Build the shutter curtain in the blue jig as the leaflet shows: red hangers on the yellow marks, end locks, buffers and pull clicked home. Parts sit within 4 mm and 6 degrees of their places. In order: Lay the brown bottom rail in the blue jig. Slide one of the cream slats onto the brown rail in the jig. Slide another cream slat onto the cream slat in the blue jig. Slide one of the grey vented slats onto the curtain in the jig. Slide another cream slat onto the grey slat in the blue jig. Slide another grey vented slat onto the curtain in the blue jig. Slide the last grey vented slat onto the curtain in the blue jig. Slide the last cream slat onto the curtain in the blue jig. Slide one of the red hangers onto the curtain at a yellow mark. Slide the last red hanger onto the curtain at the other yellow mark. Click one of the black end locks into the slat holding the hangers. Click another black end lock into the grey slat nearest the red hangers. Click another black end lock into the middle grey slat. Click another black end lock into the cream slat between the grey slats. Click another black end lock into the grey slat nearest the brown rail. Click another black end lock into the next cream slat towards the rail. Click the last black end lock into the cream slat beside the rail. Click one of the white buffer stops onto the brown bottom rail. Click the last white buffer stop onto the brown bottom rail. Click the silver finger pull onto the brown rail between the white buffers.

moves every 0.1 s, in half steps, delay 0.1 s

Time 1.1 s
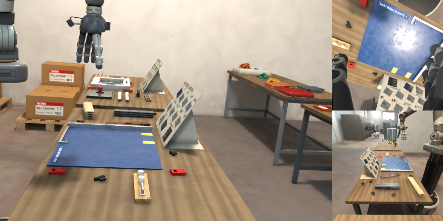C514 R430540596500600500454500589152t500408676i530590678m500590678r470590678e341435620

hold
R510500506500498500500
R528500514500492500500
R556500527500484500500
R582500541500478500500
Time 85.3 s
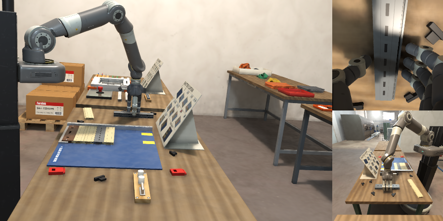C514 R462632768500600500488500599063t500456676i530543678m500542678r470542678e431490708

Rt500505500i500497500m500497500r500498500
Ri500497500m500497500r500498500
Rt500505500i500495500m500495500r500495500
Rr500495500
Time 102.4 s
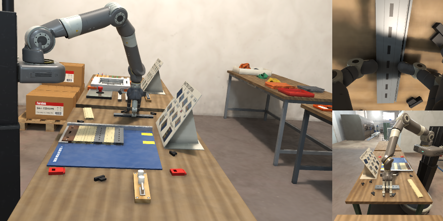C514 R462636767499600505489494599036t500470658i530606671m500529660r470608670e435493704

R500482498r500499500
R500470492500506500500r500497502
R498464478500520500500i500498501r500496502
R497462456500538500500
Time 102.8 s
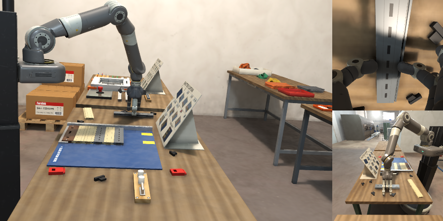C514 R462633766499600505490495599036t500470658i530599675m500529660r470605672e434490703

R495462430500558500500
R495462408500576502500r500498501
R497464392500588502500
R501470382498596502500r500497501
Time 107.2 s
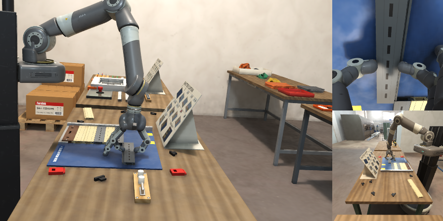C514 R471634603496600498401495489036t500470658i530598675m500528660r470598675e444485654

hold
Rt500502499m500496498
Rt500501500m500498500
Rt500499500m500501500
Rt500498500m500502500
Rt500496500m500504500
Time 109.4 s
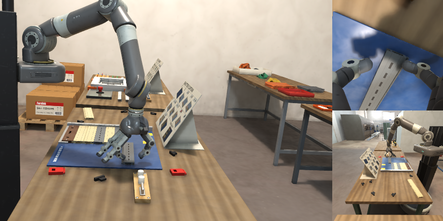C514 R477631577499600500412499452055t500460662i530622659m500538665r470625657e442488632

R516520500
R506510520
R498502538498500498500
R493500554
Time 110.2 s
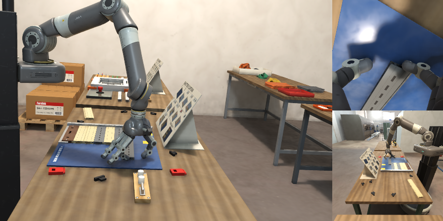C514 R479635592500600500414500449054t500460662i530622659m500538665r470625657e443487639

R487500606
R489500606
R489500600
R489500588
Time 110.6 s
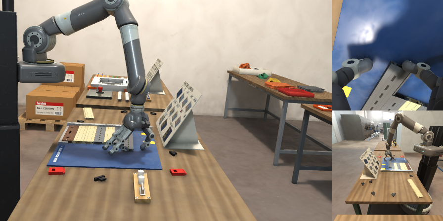C514 R476635616500600500414500449054t500460662i530622659m500538665r470625657e442481653

R493502562
R496500538
R498500524
R498500518
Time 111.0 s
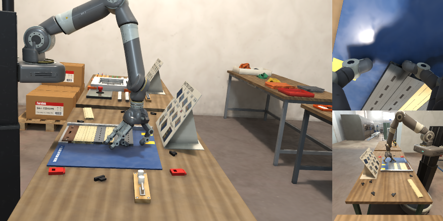C514 R474635631500600500414500449054t500460662i530622659m500538665r470625657e441478662

R500500510
R500500504
hold
hold
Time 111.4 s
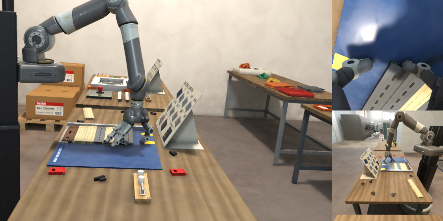C514 R474635633500600500414500449055t500460662i530622659m500538665r470625657e440478664

R500490492t500503497i500503497m500495495
R502480484t500503499i500502498m500497499
R500466486500496500500t500504499i500499500m500495499r500497503
R496458498500490500500i500496504m500496500r500493506
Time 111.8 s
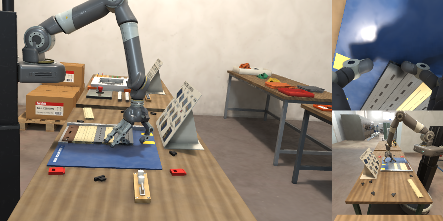C514 R474633631500600500414500449050t500462661i530621660m500535662r470625657e440477663

R492464514500470500500t500500499i500505496m500499497r500501499
R488476528500448500500t500498501m500501499r500503498
R479480542500426502500t500501500i500503498m500498499r500499500
R475478550498410502500t500501499i500502498m500501499r500501498
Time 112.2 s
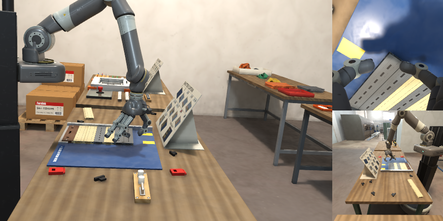C514 R473625634500600500429500430046t500463660i530622659m500533661r470623658e435470664

R471478556498406500500t500501498r500503498e468464492
R469480560500404500500i500503497r500505496e468466490
R467484560500404500500r500505496
R465486564500404502500
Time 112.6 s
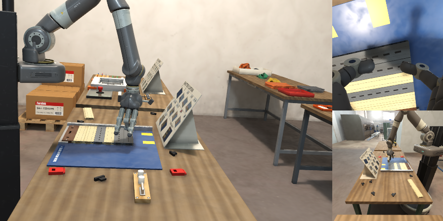C514 R466621646500600499494499400046t500464659i530622660m500533660r470623659e428462663

R463488568500404502500i500504496
R461492568500404500500
R461494570500404500500r500502498
R459494571500404500500i500503497
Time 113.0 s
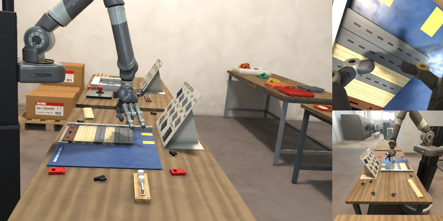C514 R458618661501600499565498424046t500464658i530622659m500534660r470623658e422457665

R457496573500404500500
R455498573500406500500i500503497
R455498575500406500500
R453498575500404500500
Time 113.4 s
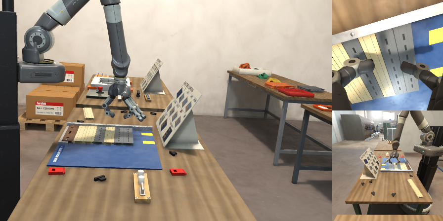C514 R449617677503600500599497490046t500464658i530621660m500534660r470623659e418454670

R453498577500404500500i500503497
R453500577500404502500
R451500579500404502500
R451500579502406500500i500503497
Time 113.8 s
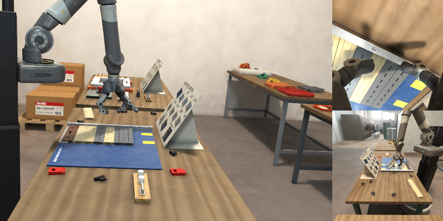C514 R438617695502600501579498562046t500464658i530620661m500534660r470623659e415453678

R451500579502406500500
R449502579502404500500i500503497
R451504579502404500500i500503497
R451504579502404502500i500503497e512514518
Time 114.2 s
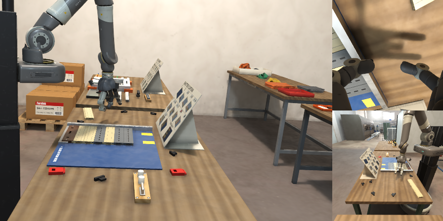C514 R427617713501600503515497599046t500464658i530618662m500534660r470623659e412453686

R449504577502404502500i500503497e518518516
R449504575502404500500i500504497e518522520
R447508577502404500500e518528526
R447510579502406502500e520534532
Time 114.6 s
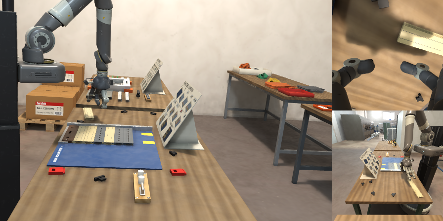C514 R415618730498600503442496581046t500464658i530616664m500534660r470623659e415457691

R447514577500404502500i500505496e522540538
R447518575500406500500i500505496e519546544
R449520571502414502500i500504496e515548548
R453520561502424502500e509544546
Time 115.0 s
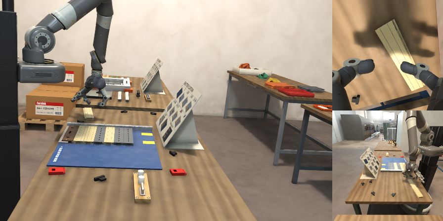C514 R404621748496600500402496520046t500464658i530622659m500534660r470623659e419466700

R467518544502446500500i500503497
R480512528502466500500i500503497
R490504514500484500500
Ri500505496
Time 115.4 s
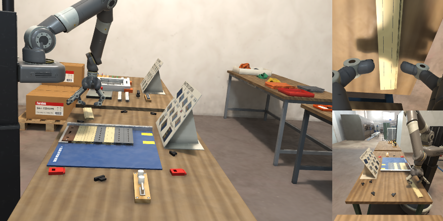C514 R396625758495600499403495475046t500464658i530622660m500534660r470623659e420474708

hold
Ri500503497
R500502498
R500512498
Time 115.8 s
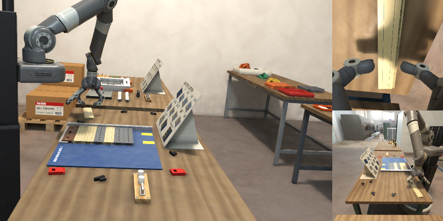C514 R395625759495600498404495474046t500464658i530625657m500534660r470623659e420474709

R500526498
R500538500
R500542500
R500534500
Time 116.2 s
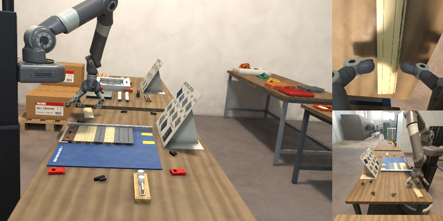C514 R395631759495600498404495474046t500464658i530625657m500534660r470623659e421478712

R500522500
R500510498
hold
hold
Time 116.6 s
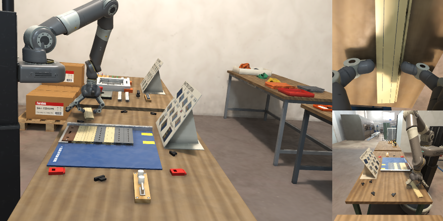C514 R395636759495600498404495474046t500464658i530625657m500534660r470623659e421482715

hold
R500500500t500507500m500491500r500502498
Rt500499500m500498499
Rt500503498i500496504m500494498r500499500
R500500500t500506499i500500501m500495500r500502498
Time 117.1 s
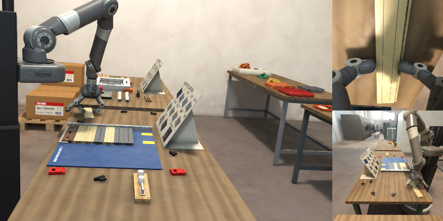C514 R395636759495600498404495474039t500467658i530625657m500529660r470622659e421482715

Rt500506500m500496501
Rt500501501m500500501
Rt500500499m500497498
Rt500502499i500496503m500494497r500499501
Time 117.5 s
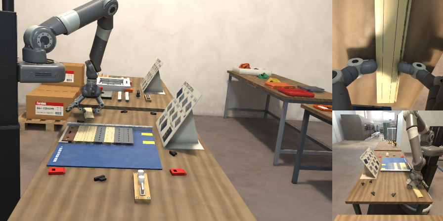C514 R395636759495600498404495474036t500469658i530624658m500528661r470621660e421482715

Ri500492506r500495504
Rt500504499i500491507m500494498r500493506
R500502500i500495504r500493506
Ri500499501r500493505
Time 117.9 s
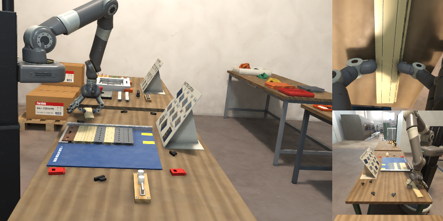C514 R395636759495600498404495474036t500469658i530612667m500527660r470617664e421482715

Rt500503499i500500499
R500504500
Ri500499501m500493497
Ri500493504
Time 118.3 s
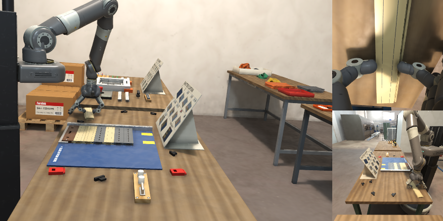C514 R395636759495600498404495474036t500469658i530609669m500528660r470606671e421482715

R500496500i500493504
R500482498i500499500
R504472494500508500500
R512468486500520500500
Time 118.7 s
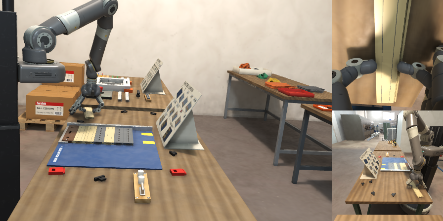C514 R395635759495600498404495474036t500468658i530600675m500527660r470605672e421480714

R524470472500540500500
R539470454500562500500
R549468441500578500500
R555468431500590502500
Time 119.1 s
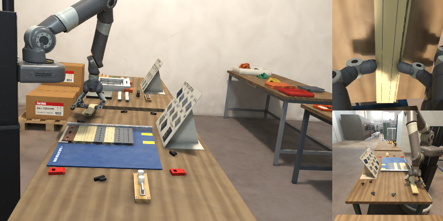C514 R401628752495600500400495505036t500468658i530602674m500527660r470605672e420472707

R559472425500596502500
R559476423500598500500
R555480421498598500500
R555482417498596500500
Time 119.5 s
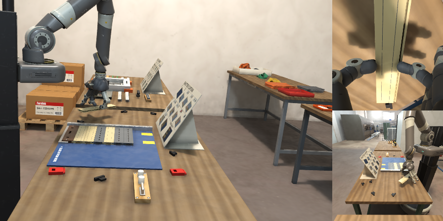C514 R413621736496600504430494571036t500468658i530602674m500527660r470605672e417461694

R555486415498596500500
R555490413498596500500
R553492413500596500500
R553494411500596500500
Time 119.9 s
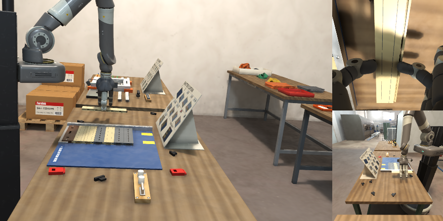C514 R426618717499600505498495600036t500468658i530602674m500527660r470605672e415455685

R551496409498596502500
R551496409500598500500
R551496409500596500500
R549498409498596500500
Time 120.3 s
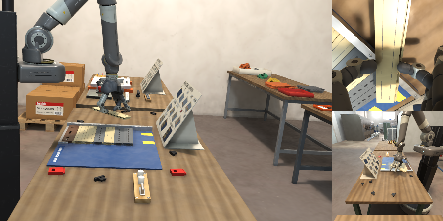C514 R438617697503600505568495573036t500468658i530602674m500527660r470605672e416453675

R551500409498596500500
R549500409500596500500
R547500407500596500500
R545500407500596500500
